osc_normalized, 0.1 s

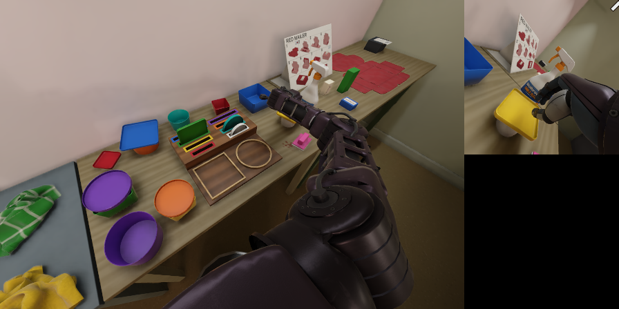R 480 -637 143, 9 -41 -91, 18 -89 42, 14, tips 12 26 104, 19 53 106, 5 53 105, -8 34 55, -18 33 50. Base. Head -36 53. Camera 111 -47 627, 48 -35 -80, -59 -81 0

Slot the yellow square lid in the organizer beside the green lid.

[-0.007, 0.009, -0.073, 0.000, 0.000, 0.000, 0.53, 0.000, -0.026, 0.005, 0.006, 0.022, -0.001, 0.000, 0.025, 0.000, 0.000, 0.000, 0.000, 0.000, 0.000, 0.000, 0.000, 0.000, 0.000, 0.000, 0.000]
